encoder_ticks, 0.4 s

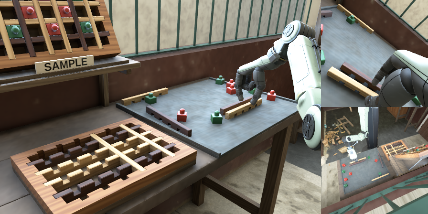R joints 14 6 118 26 -95 -37, 546 -13 59, 0 0 -100, 85 53 0, 15, tips 19 32 148, 20 80 150, 8 53 90, -13 49 79. Torso joints 578. Base. Camera -332 433 393, 92 -14 -37, -15 -99 3
2211,2112,3389,2344,964,1626,15,19,32,148,20,80,150,8,53,90,-13,49,79,578,0,0,2048

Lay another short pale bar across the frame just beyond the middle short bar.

2211,2098,3367,2343,996,1610,7,19,38,149,21,72,150,8,53,90,-13,49,79,578,0,0,2048
